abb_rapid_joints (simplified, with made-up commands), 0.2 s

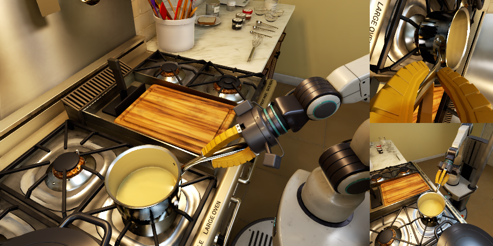R joints -30 -20 140 7 74, 368 178 129, 69 39 -61, 37 54 76, 13. Torso joints 401. Camera 252 526 554, 34 -66 -67, -90 -45 -1
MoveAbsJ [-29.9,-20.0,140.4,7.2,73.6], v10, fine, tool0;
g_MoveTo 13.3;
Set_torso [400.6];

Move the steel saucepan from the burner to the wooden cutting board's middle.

MoveAbsJ [-30.1,-22.0,138.0,9.1,73.3], v150, fine, tool0;
g_MoveTo 1.2;
